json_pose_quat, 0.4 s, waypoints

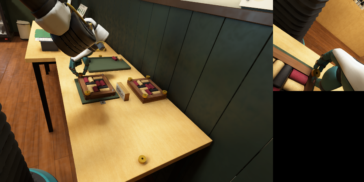R 339 -406 54, 0 0 -100, -13 99 0, 18, tips 15 30 124, 24 63 125, 7 63 125, -10 42 56, -22 42 51. Base. Camera -402 -420 430, 78 -34 -53, -31 -94 15
{"arm": {"position": [0.339, -0.406, 0.054], "rotation": [0.001, 0.067, -0.998, 0.001], "gripper": 0.018, "thumb": [0.015, 0.030, 0.124], "index": [0.024, 0.063, 0.125], "middle": [0.007, 0.063, 0.125], "ring": [-0.010, 0.042, 0.056], "little": [-0.022, 0.042, 0.051]}, "base": [0.000, 0.000, 0.000]}

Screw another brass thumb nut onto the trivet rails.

{"arm": {"position": [0.339, -0.406, 0.050], "rotation": [0.001, 0.019, -1.000, 0.000], "gripper": 0.003, "thumb": [0.016, 0.040, 0.121], "index": [0.023, 0.057, 0.124], "middle": [0.006, 0.058, 0.123], "little": [-0.021, 0.041, 0.051]}}
